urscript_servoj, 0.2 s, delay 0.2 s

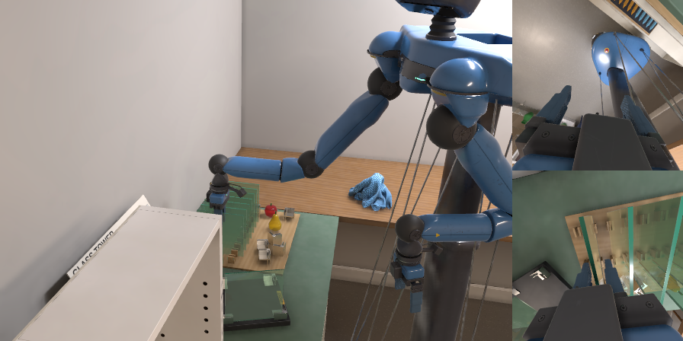R joints 11 31 63 0 -94 9, 610 -314 151, 0 0 -100, -34 -94 0, 27. L joints 1 -50 143 0 -100 -1, 118 216 177, -12 0 -99, 0 -100 0, 94. Torso joints 845. Base. Camera 708 1297 1060, -13 -91 -40, -99 13 2
servoj([0.1840, 0.5463, 1.0963, 0.0009, -1.6435, 0.1614]) # right
rq_move(181) # right
servoj([0.0140, -0.8766, 2.5020, 0.0003, -1.7430, -0.0092]) # left
rq_move(0) # left
set_torso([0.845])
set_base([0.000, 0.000, 0.0000])

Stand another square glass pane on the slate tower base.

servoj([0.1842, 0.5473, 1.0759, 0.0010, -1.6220, 0.1611]) # right
rq_move(254) # right
servoj([0.0130, -0.8763, 2.5018, 0.0005, -1.7434, -0.0082]) # left
set_base([0.000, 0.000, 0.0001])
